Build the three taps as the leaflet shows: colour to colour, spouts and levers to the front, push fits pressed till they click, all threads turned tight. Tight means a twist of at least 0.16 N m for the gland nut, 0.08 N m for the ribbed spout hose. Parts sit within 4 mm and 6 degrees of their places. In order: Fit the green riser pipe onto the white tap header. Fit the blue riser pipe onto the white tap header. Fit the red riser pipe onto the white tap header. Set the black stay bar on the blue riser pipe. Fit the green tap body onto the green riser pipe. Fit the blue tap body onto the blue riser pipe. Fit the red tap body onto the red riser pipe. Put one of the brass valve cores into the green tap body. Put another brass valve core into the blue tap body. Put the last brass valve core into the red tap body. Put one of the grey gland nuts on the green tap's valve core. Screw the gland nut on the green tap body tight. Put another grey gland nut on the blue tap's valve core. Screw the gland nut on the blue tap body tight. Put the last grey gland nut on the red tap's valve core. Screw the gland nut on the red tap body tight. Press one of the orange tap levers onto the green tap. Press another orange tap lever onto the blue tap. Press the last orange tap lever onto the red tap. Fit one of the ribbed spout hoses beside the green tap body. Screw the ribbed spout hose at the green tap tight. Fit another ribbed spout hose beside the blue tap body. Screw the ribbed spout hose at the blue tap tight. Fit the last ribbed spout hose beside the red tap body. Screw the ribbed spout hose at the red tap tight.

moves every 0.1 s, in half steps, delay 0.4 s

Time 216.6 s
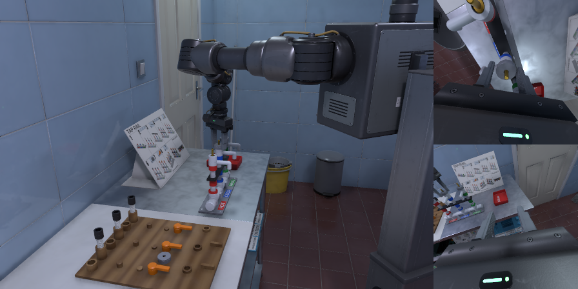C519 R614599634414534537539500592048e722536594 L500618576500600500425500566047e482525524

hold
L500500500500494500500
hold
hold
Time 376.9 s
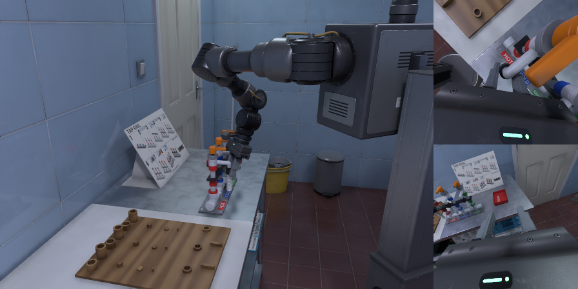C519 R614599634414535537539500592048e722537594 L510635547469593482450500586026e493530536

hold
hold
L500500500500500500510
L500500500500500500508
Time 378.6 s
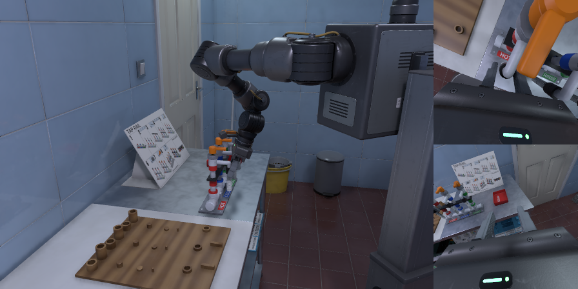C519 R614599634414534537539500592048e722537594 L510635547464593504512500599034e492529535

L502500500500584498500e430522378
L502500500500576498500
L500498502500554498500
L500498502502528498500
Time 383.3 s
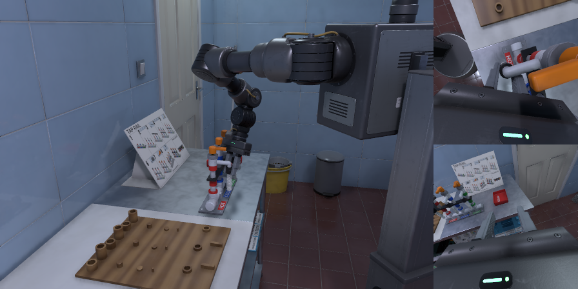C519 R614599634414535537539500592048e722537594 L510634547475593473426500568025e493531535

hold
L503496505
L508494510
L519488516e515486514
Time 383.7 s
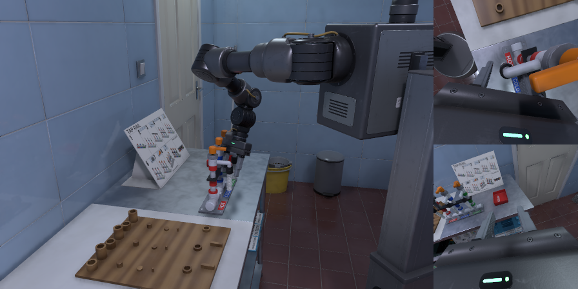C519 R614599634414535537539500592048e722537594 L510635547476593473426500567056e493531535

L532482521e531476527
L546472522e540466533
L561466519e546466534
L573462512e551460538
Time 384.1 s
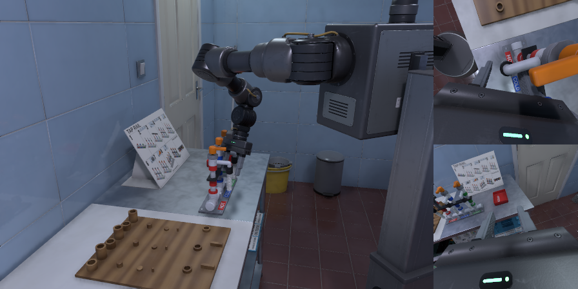C519 R614599634414535537539500592048e722537594 L511634548476593473426500567056e494530536

L583460504e554462536
L588460492e554466532
L592458483e559458531
L586462480e560462527
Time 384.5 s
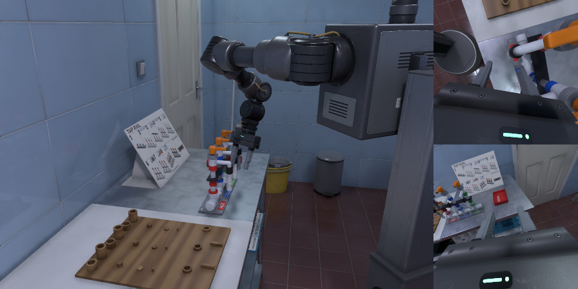C519 R614599634414535537539500592048e722537594 L521628552476593473426500567056e501525542

L576466482e550468523
L561474485
L543480489
L526492491
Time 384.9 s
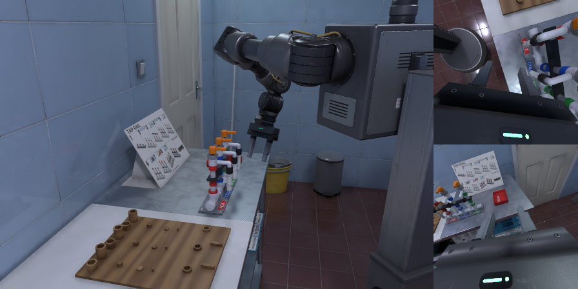C519 R614599634414535537539500592048e722537594 L538620551476593473426500567056e512517548

L511494496
hold
hold
hold
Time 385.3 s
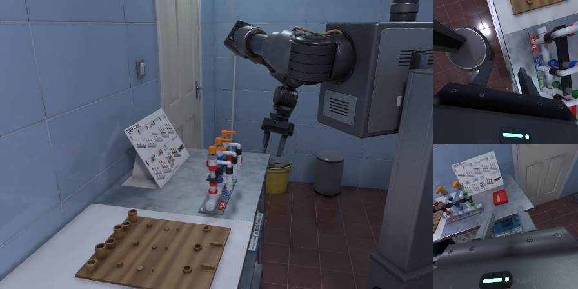C519 R614599634414534537539500592048e722536595 L549616548475593473426500567056e520513552

hold
hold
hold
hold
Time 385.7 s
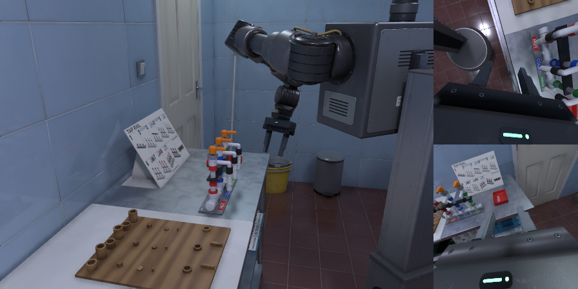C519 R614599634414534537539500592048e722536595 L550615548476593473426500567056e521513552

hold
hold
hold
hold
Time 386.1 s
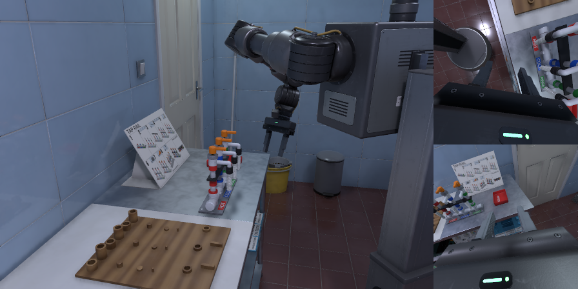C519 R614599634414534537539500592048e722536595 L550615548476593473426500567056e521513552

hold
hold
hold
hold
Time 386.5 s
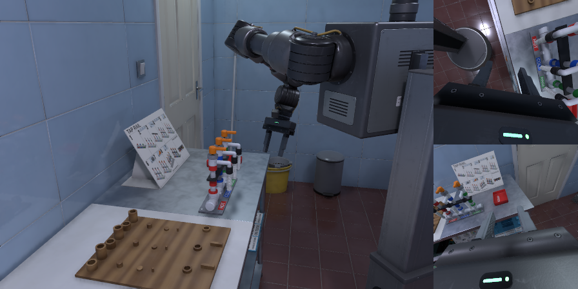C519 R614599634414534537539500592048e722536595 L550615548476593473426500567056e521513552

done
